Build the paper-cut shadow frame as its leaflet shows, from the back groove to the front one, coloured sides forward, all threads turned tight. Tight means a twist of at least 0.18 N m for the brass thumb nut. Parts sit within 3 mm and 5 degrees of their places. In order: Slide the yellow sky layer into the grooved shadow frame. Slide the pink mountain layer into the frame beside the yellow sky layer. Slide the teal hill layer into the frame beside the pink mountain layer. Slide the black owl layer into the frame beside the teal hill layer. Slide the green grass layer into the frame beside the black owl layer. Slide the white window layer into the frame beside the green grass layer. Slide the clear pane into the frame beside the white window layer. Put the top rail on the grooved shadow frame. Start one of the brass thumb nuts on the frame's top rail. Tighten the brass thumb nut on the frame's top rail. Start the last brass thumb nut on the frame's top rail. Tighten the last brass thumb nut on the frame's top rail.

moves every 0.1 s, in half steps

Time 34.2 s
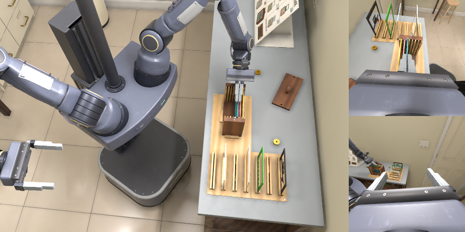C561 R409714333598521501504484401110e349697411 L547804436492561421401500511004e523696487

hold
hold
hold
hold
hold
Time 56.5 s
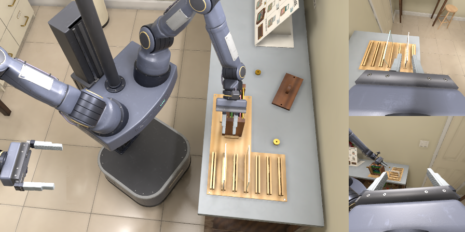C561 R409714333598521501504485401110e349697411 L534796392491560421401500511028e512691464

L494518459
L498512484
L499504497
hold
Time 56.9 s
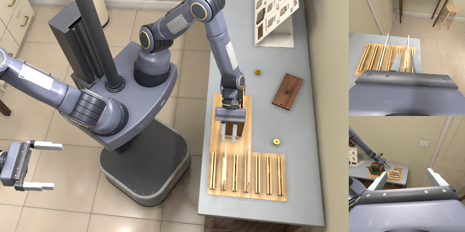C561 R409714333598521501504485401110e349697411 L533798387491560421401500511028e514694460

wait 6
L501498503
hold
hold
hold
L497514483
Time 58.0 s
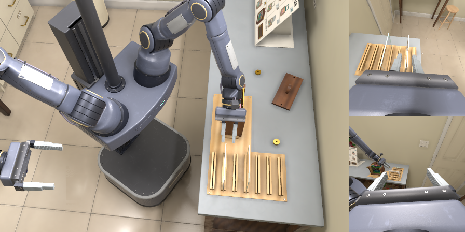C561 R409714333598521501504485401110e349697411 L533798387492560421401500511028e514694460

L494530462
L492540447
L494540445
L494534455
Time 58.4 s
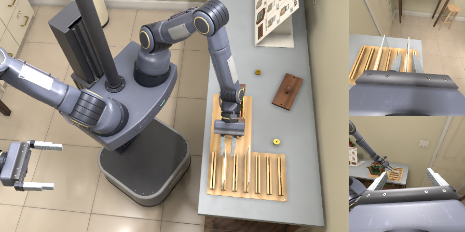C561 R409714333598521501504485401110e349697411 L532806377491560421401500511028e516700451

L495526468
L497514483
hold
hold
L501498503500500500472
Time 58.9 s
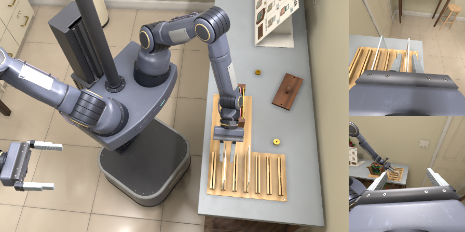C561 R409714333598521501504485401110e349697411 L531810372491560421401500511028e517704447

hold
hold
hold
hold
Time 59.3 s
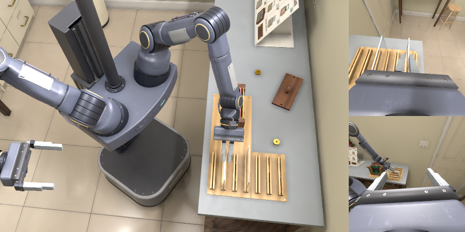C561 R409714333598521501504485401110e349697411 L531810372491560421401500511004e517704447

hold
hold
hold
L499474502
L501448503
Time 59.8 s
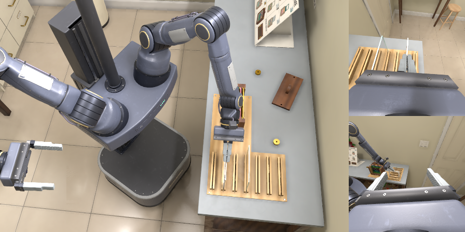C561 R409714333598521501504485401110e349697411 L532808372491560421401500511002e517703447

L499418502
L498404503e455444545
L499394502e449442547
L499394504e450448549
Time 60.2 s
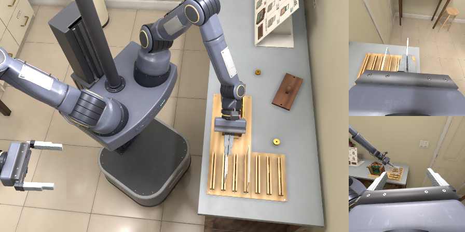C561 R409714333598521501504485401110e349697411 L531789372491560421401500511002e508692457

L503392514e450450556
L503398531e451456561
L508422560
L510450586
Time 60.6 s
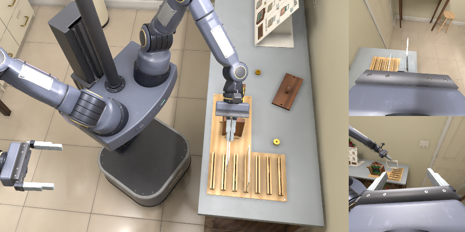C561 R409714333598521501504485401110e349697411 L532769378492560421401500511002e499682469

L513474603
L512492607
L513500610
L511502609
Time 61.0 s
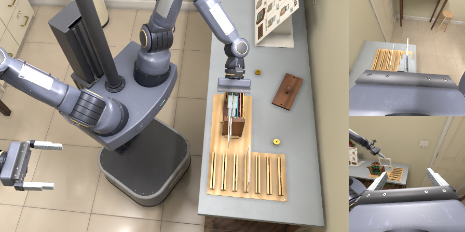C561 R409714333598521501504485401110e349697411 L535766400492560420401500510002e495679486

L512502607
L514500608
L513500610
L512502604500500500500
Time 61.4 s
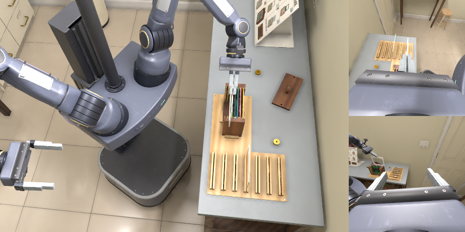C561 R409714333598521501504485401110e349697411 L537766420492560420401500511002e491679498

L510512582
L508524560
L505534532
L503534514
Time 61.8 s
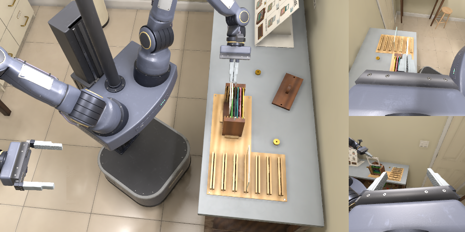C561 R409714333598521501504484401110e349697411 L539770436492560420401500511002e492679500

L502522504
hold
hold
hold
hold
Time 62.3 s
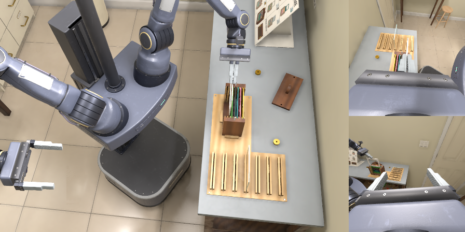C561 R409714333598521501504484401110e349697411 L539773437492560420401500510002e494680498

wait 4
L500500500
hold
hold
hold
L500508500
L500516500
L499522502
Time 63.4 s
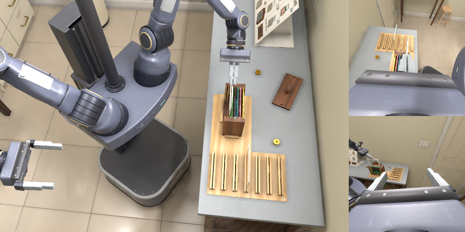C561 R409714333598521501504484401110e349697411 L539775436492560420401500510002e496680497

L499522502
L499530502
L500542500e535512466
L500560500e550522454
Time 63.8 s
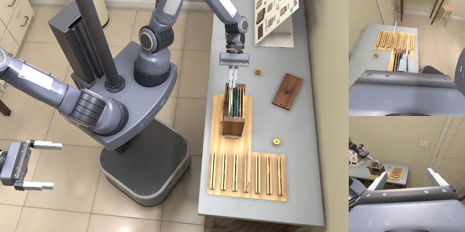C561 R409714333598521501504484401110e349697411 L539781436492560420401500510002e501682492

L500576500e567532451
L501580503e573540455
L501578503
L499560502
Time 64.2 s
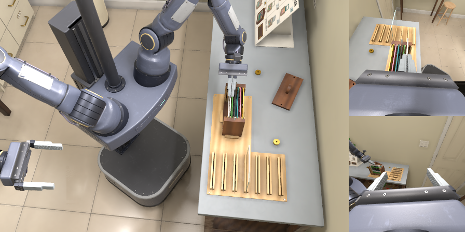C561 R409714333598521501504485401110e349697411 L539798436491560420401500511002e516690482

L499538502
L499522502
L499514502500500500526
L500508500
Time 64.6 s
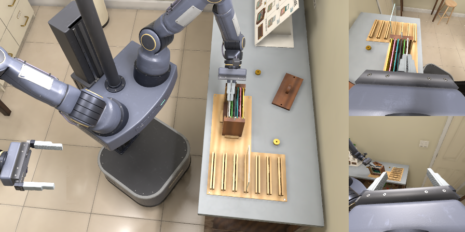C561 R409714333598521501504484401110e349697411 L539804436491560420401500511002e521694480

hold
hold
hold
hold
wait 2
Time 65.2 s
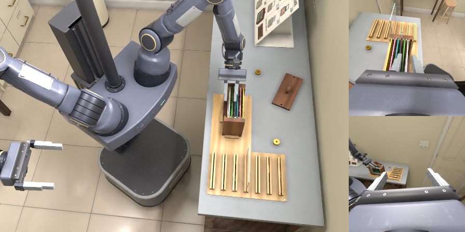C561 R409714333598521501504484401110e349697411 L539804436492560420401500511028e521695480

L501474496
L504452486
L515452460
L526466429
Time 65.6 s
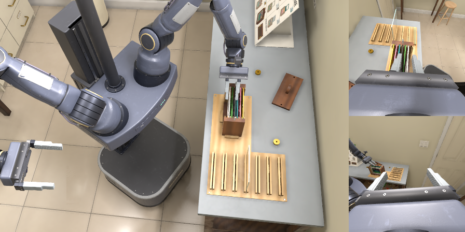C561 R409714333598521501504484401110e349697411 L541798433492560420401500510028e516690481

L534480410
L536492406498500499500
L535496405e511518445
L534496407e509520443
